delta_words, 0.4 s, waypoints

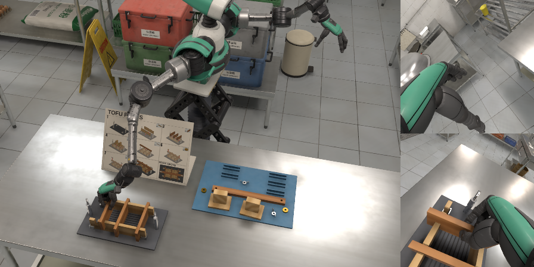R -376 1437 1064, -5 97 -25, -97 0 24, 0, tips 15 36 124, 16 58 125, 7 44 71, -10 40 63, -21 39 57. L 600 1055 1685, 0 100 0, -93 0 36, 96, tips 15 12 123, 21 -106 124, 4 -106 125, -13 -107 122, -28 -104 102. Base. Camera 2330, 0 69 72, 100 -1 0

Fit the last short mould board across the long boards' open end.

R left 23 up 2 away 6 tipaway 0 close 1t501510497i502490497m500500495r500501495l500501496 L right 0 tipaway 0 B500500500
